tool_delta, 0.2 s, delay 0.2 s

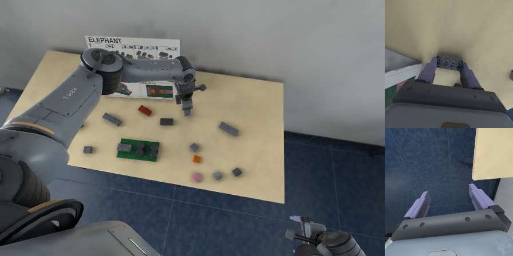R 366 725 -119, 0 100 0, 7 0 100, 94. L -32 829 433, 0 100 0, 21 0 -98, 57. Base. Camera 863, 0 93 36, 100 0 0

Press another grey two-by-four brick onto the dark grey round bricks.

L475524471500500506490 B500500500
